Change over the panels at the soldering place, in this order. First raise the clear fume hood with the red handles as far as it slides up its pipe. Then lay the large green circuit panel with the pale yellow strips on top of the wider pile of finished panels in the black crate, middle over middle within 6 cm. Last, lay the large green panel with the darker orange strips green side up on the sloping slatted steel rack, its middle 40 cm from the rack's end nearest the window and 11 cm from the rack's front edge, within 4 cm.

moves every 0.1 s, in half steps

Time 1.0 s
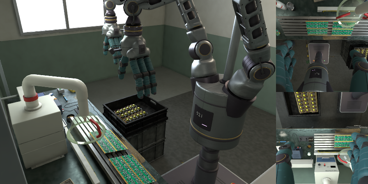C526 R455607628500600500555500416202t500381732i537616735m500616735r463616735e561482632 L495600492500600500446500584201t500620732i537383734m500383734r463383734e604486493

R504496499 L504496499t500499500i500501500m500501500r500501500
L502504498500502502500t500494500i500506500m500506500r500506500
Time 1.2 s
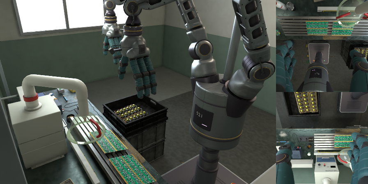C526 R455607628501600500555500416202t500381732i537616735m500616735r463616735e561482632 L495600492500600500446500584201t500619732i537384735m500384735r463384735e604486493

L500514498499504508500t500488500i500512500m500512500r500512500
L496532497498510514500t500488500i500512500m500512500r500512500
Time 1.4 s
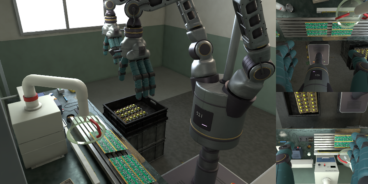C526 R455607628501600500555500416202t500381732i537616735m500616735r463616735e561482632 L494601492498600500447499585196t500614732i537390735m500390735r463390735e605485492

L490548497497514525500t500490500i500511500m500511500r500511500
L485564496498518529500t500493500i500511500m500511500r500511500
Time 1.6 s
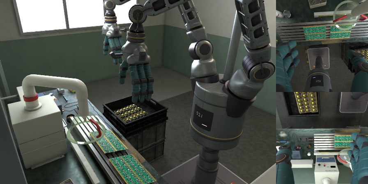C526 R455607628501600500555500416202t500381732i537616735m500616735r463616735e561482632 L492608492488599499453495588178t500605732i537399735m500399735r463399735e607484491

L483570496498520533500t500494500i500511500m500511500r500511500
L481570496497520535500t500494500i500511500m500511500r500511500
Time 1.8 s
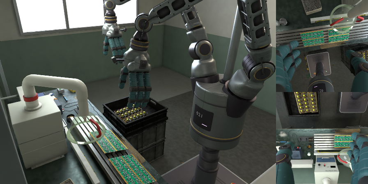C526 R455607628501600500555500416202t500381732i537616735m500616735r463616735e561482632 L489616491478597500461491592168t500602732i537406735m500406735r463406735e609484489

L483570496497520535500t500493500i500511500m500511500r500511500
L483570496497520535500t500492500i500511500m500511500r500511500
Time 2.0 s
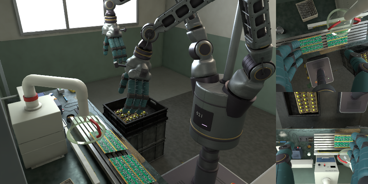C526 R455607628501600500555500416202t500381732i537616735m500616735r463616735e561482632 L486624491467594500469489594157t500598733i537412735m500412735r463412735e611483488

L483570496499518534500t500492499i500511500m500511500r500511500
L483570496498518533500t500491499i500512500m500512500r500512500
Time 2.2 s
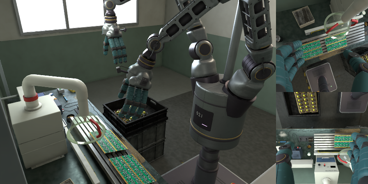C526 R455607628501600500555500416202t500381732i537616735m500616735r463616735e561482632 L483632491456590502477486596146t500593732i537419735m500419735r463419735e610484486

L483572494498520533500t500491499i500512500m500512500r500512500
L483574494496520533500t500490500i500512500m500512500r500512500
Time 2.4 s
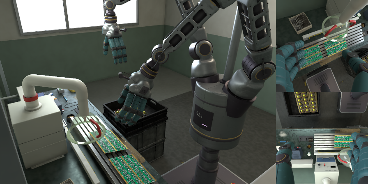C526 R455607628501600500555500416202t500381732i537616735m500616735r463616735e561482632 L481639490447585505486486598133t500588732i537426735m500426735r463426735e608486483

L483574494499520534500t500490500i500512500m500512500r500512500
L481572496499520534500t500489500i500512500m500512500r500512500e439552466
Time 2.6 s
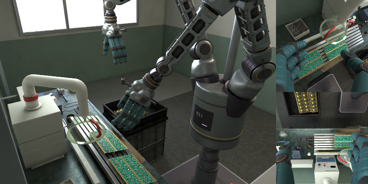C526 R455607628500600500555500416202t500381732i537616735m500616735r463616735e561482632 L478647490438578508495486599121t500583732i537433735m500433735r463433735e603490480

L481574494498520533500t500489500i500512500m500512500r500512500
L479572497498520533500t500488500i500512500m500512500r500512500
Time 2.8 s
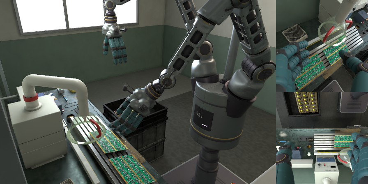C526 R455607628500600500555500416202t500381732i537616735m500616735r463616735e561482632 L475654490430570512504487599108t500577732i537440735m500440735r463440735e596496477

L477570497498520533500t500489500i500512500m500512500r500512500
L470562502498520533500t500488500i500512500m500512500r500512500e422594458
